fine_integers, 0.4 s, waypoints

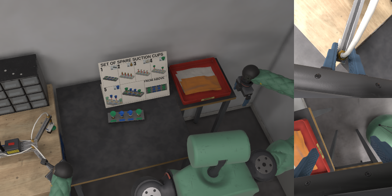R 557 -443 1071, 0 0 -100, -100 0 0, 110. L 385 639 1024, 44 32 -84, 60 -80 1, 23. Base. Camera -329 409 2602, 54 -18 -82, -26 -96 4
55706,-44326,107083,22184,-22221,-6,11000,38460,63892,102406,-27154,-9047,-8015,2264,0,0,0

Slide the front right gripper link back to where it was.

55700,-44304,107108,22190,-22226,-12,11000,38445,63476,102051,-26979,-9335,-7828,7,19,17,-1
